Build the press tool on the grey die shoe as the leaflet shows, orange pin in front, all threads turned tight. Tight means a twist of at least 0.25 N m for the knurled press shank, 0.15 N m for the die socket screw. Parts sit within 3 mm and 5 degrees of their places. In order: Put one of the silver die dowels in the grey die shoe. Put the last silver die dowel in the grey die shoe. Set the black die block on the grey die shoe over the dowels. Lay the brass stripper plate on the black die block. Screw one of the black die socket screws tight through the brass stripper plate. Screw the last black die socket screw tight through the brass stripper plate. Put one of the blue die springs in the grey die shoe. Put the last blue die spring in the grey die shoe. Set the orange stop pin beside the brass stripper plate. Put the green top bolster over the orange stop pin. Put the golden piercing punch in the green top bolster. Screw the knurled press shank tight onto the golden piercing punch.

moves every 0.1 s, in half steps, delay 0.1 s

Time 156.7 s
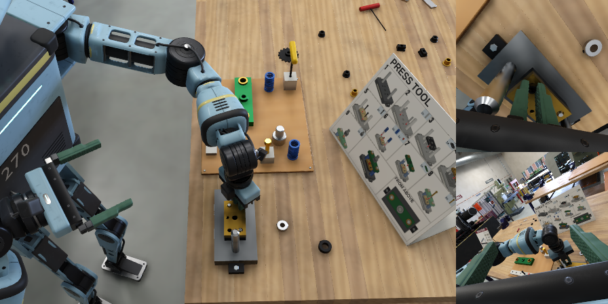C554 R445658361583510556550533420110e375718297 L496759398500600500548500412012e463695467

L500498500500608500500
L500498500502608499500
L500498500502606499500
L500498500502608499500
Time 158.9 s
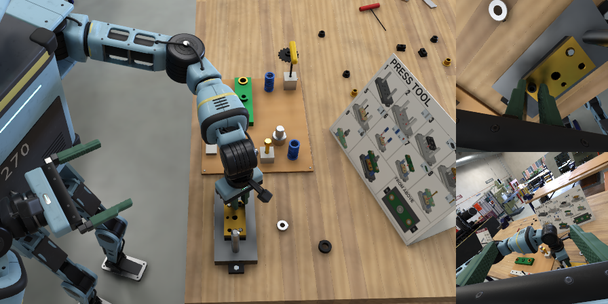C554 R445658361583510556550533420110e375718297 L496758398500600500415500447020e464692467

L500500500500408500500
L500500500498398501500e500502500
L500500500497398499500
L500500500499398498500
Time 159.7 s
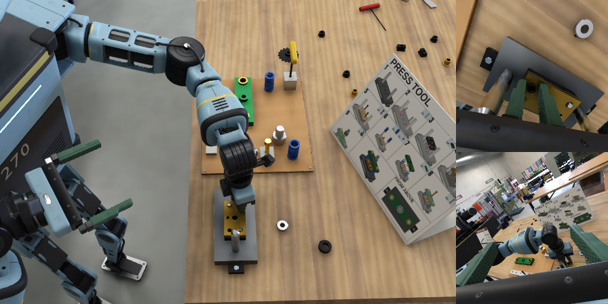C554 R445658361583510556550533420110e375718297 L496758398500600500538500408020e463694467

L498502501500396500500
L500500500500398500500e502502499
L500500500498398501500
L500500500498398501500
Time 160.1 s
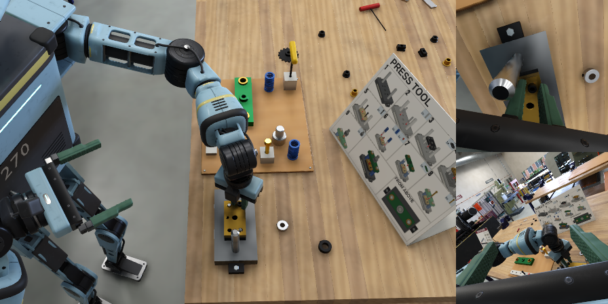C554 R445658361583510556550533420110e375718297 L496758398500600500592500461020e463695467

L500498500500398500500
L500500500500396500500
L500500500498396501500e498504501
L500500500498398501500
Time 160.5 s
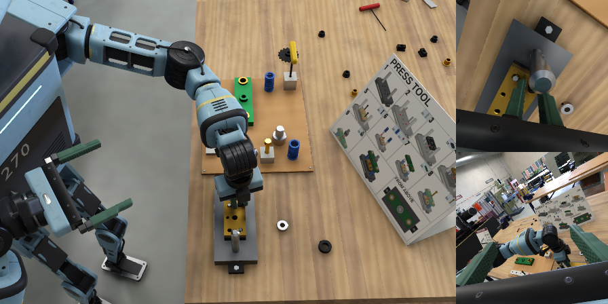C554 R444658361583510556550533420110e375718297 L496758398500600500593500538020e463698467

L500500500500398500500
L500502500500398500500
L500500500497398499500e499506503
L500498500497396499500
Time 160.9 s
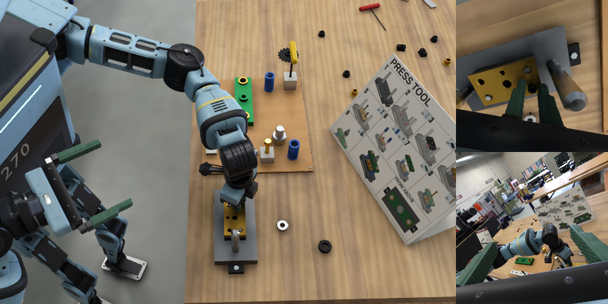C554 R445658361583510556550533420110e375718297 L496758398500600500539500592020e462699467

L501500502500396500500
L500502500500398500500
L500500500498398501500e498510501
L500498500498398501500
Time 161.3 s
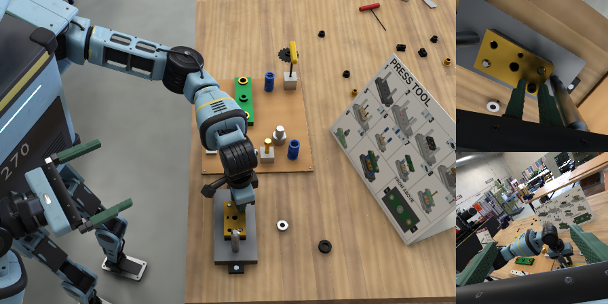C554 R445658361583510556550533420110e375718297 L496759398500600500463500593020e461702466

L500500500500396500500
L499500498499396498500
L500500500499398498500e498508501
L500500500498398501500
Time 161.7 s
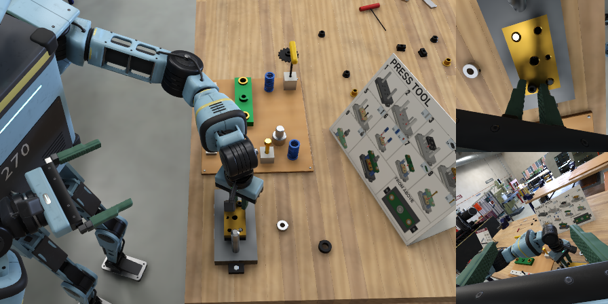C554 R445658361583510556550533420110e375718297 L496758398500600500408500539020e461704466

L500500500498420501500
L500502500500462500500
L500500500
hold
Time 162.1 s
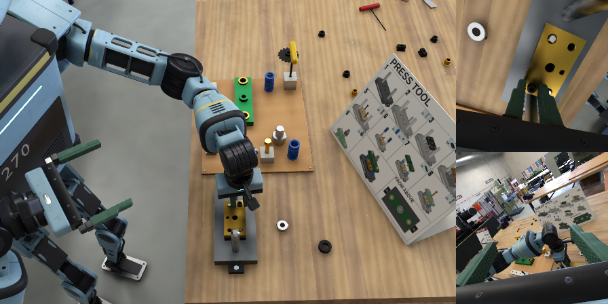C554 R445658361583510556550533420110e375718297 L496758398500600500401500485020e460706466

L500500500500502500480
hold
hold
hold
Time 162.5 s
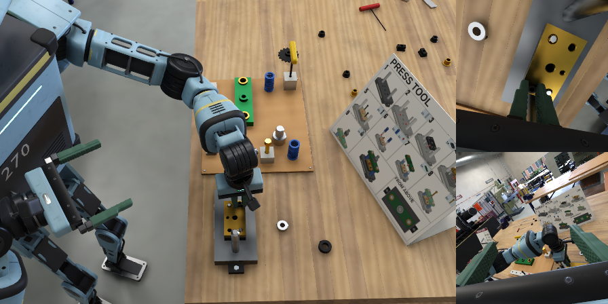C554 R445658361583510556550533420110e375718297 L496758398500600500401500485012e460706466

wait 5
L500502500
hold
hold
L500502500500546500500
L500502500500592500500
L500502500500608500500e507482506
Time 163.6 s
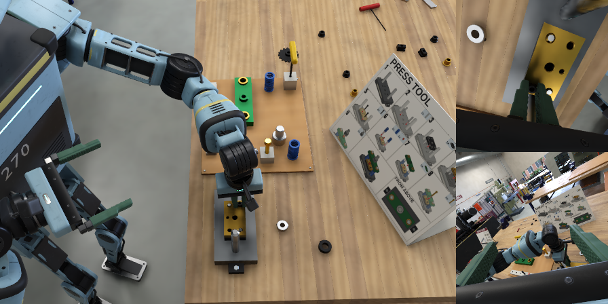C554 R444658361583510556550533420110e375718297 L496758398500600500400500499012e460706466

L500502500502608499500
L500502500502608499500
L500502500502608499500
L500502500502608499500
